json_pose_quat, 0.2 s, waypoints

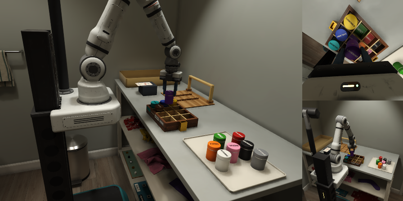R 459 -19 146, 0 0 -100, 71 -70 0, 48. Base. Camera -27 -955 497, 35 87 -36, 93 -36 4
{"arm": {"position": [0.459, -0.019, 0.146], "rotation": [0.002, 0.922, 0.387, -0.001], "gripper": 0.048}, "base": [0.000, 0.000, 0.000]}

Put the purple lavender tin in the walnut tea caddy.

{"arm": {"position": [0.459, -0.020, 0.139], "gripper": 0.043}}
